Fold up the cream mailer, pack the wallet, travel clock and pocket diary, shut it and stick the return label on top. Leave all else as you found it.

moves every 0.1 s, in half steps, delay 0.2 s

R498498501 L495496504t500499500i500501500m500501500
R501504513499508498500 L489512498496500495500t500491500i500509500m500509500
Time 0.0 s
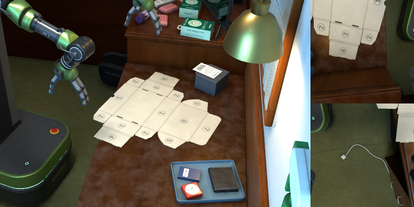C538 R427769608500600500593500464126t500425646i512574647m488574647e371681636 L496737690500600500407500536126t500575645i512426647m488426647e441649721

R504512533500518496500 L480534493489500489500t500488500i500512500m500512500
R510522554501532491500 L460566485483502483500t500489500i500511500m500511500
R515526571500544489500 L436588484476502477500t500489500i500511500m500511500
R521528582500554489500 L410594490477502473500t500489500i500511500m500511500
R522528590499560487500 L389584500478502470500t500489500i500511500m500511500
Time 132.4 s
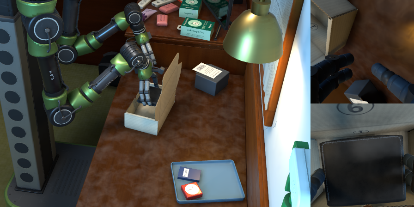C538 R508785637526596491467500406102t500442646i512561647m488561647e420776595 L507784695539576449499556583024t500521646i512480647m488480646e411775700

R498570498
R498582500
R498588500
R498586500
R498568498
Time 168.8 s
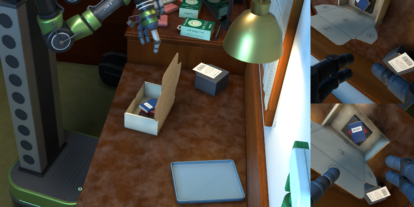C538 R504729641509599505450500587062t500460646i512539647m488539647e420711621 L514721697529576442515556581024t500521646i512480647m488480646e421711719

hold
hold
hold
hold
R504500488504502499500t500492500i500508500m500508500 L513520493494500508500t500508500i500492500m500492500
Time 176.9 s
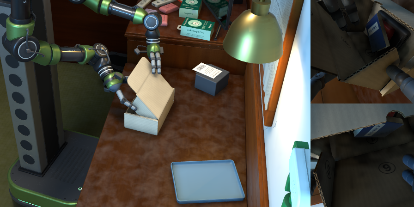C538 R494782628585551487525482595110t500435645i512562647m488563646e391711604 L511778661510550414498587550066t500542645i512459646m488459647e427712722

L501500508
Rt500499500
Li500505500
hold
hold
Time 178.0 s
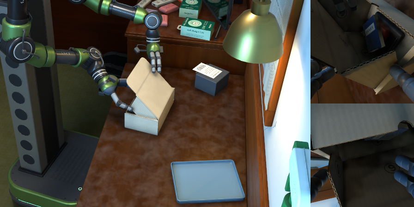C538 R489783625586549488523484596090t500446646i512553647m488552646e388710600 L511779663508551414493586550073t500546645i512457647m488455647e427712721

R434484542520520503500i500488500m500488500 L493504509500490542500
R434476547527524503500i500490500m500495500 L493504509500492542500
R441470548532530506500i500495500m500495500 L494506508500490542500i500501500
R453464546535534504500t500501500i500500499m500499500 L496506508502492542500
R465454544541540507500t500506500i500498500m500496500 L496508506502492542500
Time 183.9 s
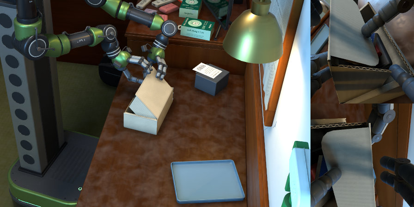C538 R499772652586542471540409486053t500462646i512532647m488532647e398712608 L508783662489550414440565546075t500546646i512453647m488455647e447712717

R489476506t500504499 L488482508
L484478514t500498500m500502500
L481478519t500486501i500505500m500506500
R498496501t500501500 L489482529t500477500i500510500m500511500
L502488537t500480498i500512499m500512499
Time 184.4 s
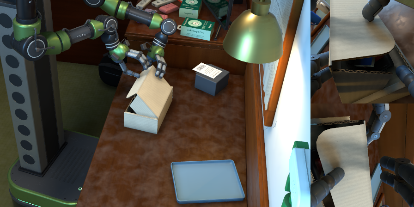C538 R496767653580553473550415483048t500467646i512532647m488532647e397712608 L508782663489550414440566546084t500555644i512454647m488455647e444713717

L533496527t500505500i500499500m500496500
Rt500499500 L570502501t500508501i500498500m500494500
L579504483t500508501i500497500m500493500
Rt500498500 L559502481t500505500i500498500m500497500
hold
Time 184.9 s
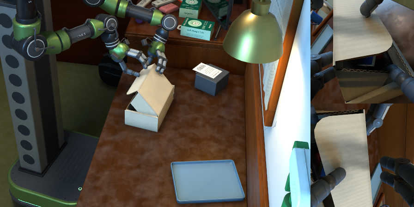C538 R496766653580553473550415483046t500469645i512532647m488532647e397712608 L510779668489550414441566545071t500544645i512456647m488457647e446713718

Lm500501500
Rt500498501 L499498498t500499500
Lt500498500
Lt500497500
Lt500496500
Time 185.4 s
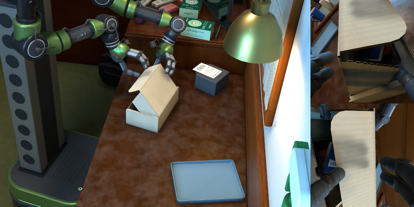C538 R496766653580553472550415483048t500467645i512532647m488532647e397712608 L518780665489550414441566546078t500550645i512455647m488455647e453712716

hold
R499502496 L499500498t500496500
Lt500498500i500501500
Rt500500499 Lt500499500
Rt500501499 Lt500501500
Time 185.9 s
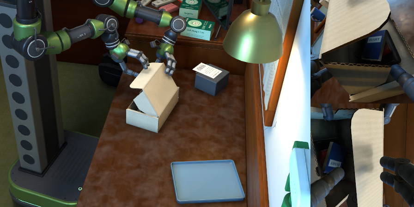C538 R496767653580553473550415483049t500466646i512532647m488532647e397712608 L518780665489550414441566546075t500546645i512454647m488455647e454712716

L500500500
hold
Li500502500
R499498504 L498500501500502500500
R503492520501506504500 L502498506502508499500i500501500
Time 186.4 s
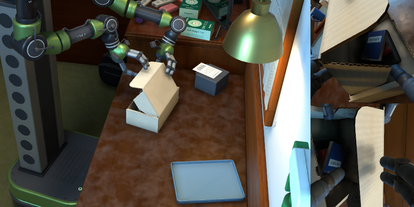C538 R496767653580553472550415483048t500467645i512532647m488532647e396712608 L518780665489550414441566546075t500546645i512454647m488455647e454712716

R506484536503510508500 L506498511502514499500
R508476540504512511500 L515496518502514499500
R505468532505512513500 L522498522
R502458516505508515500 L534498511
R500450506508504516500 L541502496
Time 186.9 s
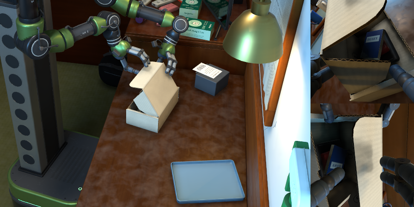C538 R496766656578555471552417480048t500467645i512532647m488532647e400713611 L519780666486550415443566549075t500546645i512454647m488455647e457711716

R505452496508502516500 L544506480
R514460491508500516500 L539512473
R527470486505500513500 L528514477
R536480483504500511500 L514516485
R533492486 L504516492
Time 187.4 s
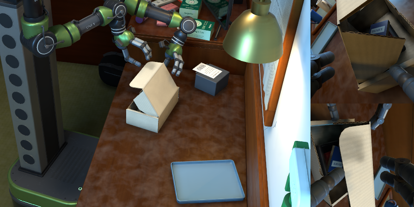C538 R498757659570565470560424474048t500467645i512532647m488532647e404713614 L527781666483550415444566550074t500546645i512455647m488455647e467709715

R523504488 L499516496
R514516491
R509524495
R497532499499500496500 Lt500506501
R487538505497500492500 Lt500507501
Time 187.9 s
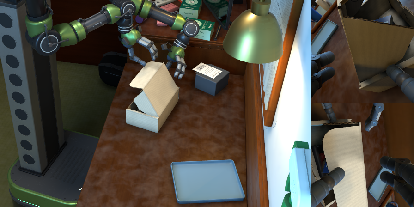C538 R503756656566569471564428473048t500467645i512532647m488532647e408712617 L528783665483550415444565551071t500542645i512455647m488455647e471707714

R479540507496500489500 Lt500509501
R475544509495500485500t500499501 Lt500510501
R479546507495500485500 Lt500510501
R483546506494498483500t500498501 Lt500511501
R492544503495498485500t500499500 Lt500512500
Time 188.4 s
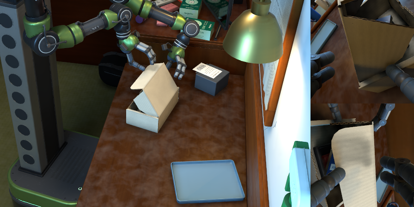C538 R501763657570565470560424474047t500468645i512532647m488532647e406713616 L528783665482551416443565551070t500542645i512455647m488455647e471707714

R497542499496498489500
R507538495497500492500 Lt500513500
R514534493 Lt500514500
R524530489501500504500
R531526487505500513500 Lt500515499
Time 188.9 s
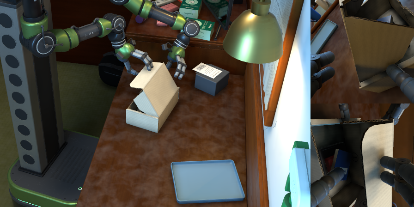C538 R500771658576557468553418477049t500466646i512532647m488532647e404713614 L529783664482551416443565551071t500543646i512455647m488455647e471707714

R533522484509500520500i500499500 L499512496
R531520485512498521500m500499500 Lt500515499
R524518485514498523500 Lt500516499
R520514484516498522500
R513508489512498517500m500499501 Lt500517499
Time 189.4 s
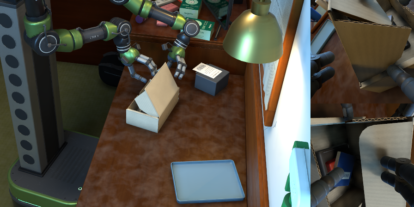C538 R504776656572563470558422475049t500466646i512533646m488533646e407713617 L529783664482551416444565551072t500544645i512455647m488455647e472707714

hold
Lt500517499
Lt500518499
hold
Lt500519499
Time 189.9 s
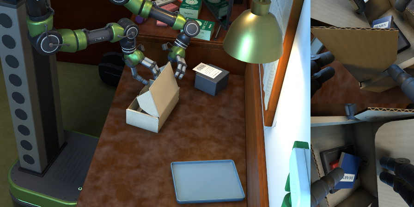C538 R506778654566571475565430471048t500466646i512532646m488531647e409712618 L529783664482551416443565551072t500544645i512455647m488455647e472707714

R502500499500500500500t500497500i500504500m500506500 Lt500507500i500504500m500504500
R492494503495500493500t500492500i500509500m500513500 Lt500499500i500502500m500502500
R482486509491502486500t500492500i500509500m500514500 Lt500492500i500506500m500506500
R467472514486502479500m500512500 Lt500485498i500511499m500511499
R457458517488502477500m500510500 Lt500503500i500504500m500501500
R448442514489502481500 Lm500498500
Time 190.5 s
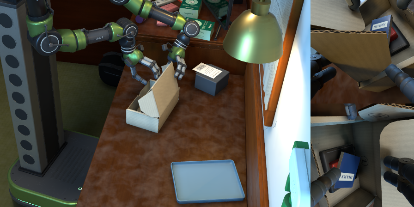C538 R505777655567569473563428472061t500460646i512538647m488538646e408713617 L529784664482551416443565551066t500539645i512456647m488458647e471707714

R443432505493500487500m500499500 L494498500t500510501
R451428481499494498500m500495500 L496492501t500510501i500502500
R469428454506486504500m500494500 L497486503t500511501
R487428420510474511500 L499486509t500510501
R500424396514464514500 L498484513499502498500t500508500
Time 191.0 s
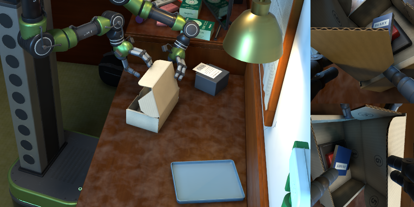C538 R497766656574560469555420477068t500458646i512541646m488545647e401713612 L529784664483550415444566550061t500537645i512459647m488460647e471707714

R503422382515458514500 L502478516502502495500t500505500
R502424379519454510500 L505466515503504490500t500499500
R501438377520452508500 L508456516506504487500t500496500
R505458375519452506500 L510450516508506487500t500495500i500499500
R513490375520452503500 L509452514508506487500i500499500
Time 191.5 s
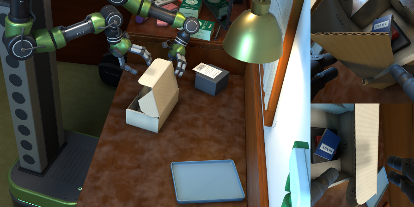C538 R496754640573568489565426482066t500458646i512541646m488541647e387711607 L529781666483551416445566551071t500547646i512459647m488459647e468708715

R520520376520454503500 L508460512506506487500
R524548388522456503500 L506472506
R525568402525456504500
R524580424529458503500
R524584443530460502500
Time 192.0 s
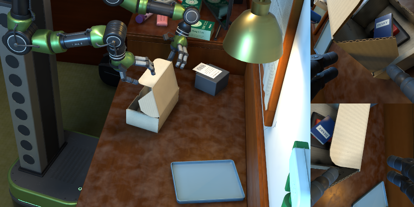C538 R498749617568570522572431495066t500458646i512541646m488541647e391712617 L531772669485556419453568556066t500542646i512459647m488459647e465709715

R520582467530462502500
R519576487530466500500
R513560500525472500500
R508542506519478500500
R504522505511486500500
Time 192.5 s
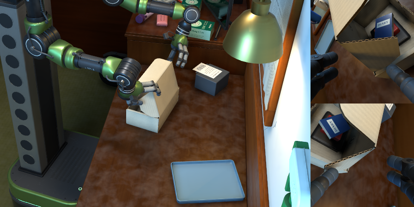C538 R504766605555562556574433502066t500458646i512541646m488541647e409713611 L532771669485557419455569557066t500542646i512459647m488459647e464709715

hold
hold
hold
hold
hold
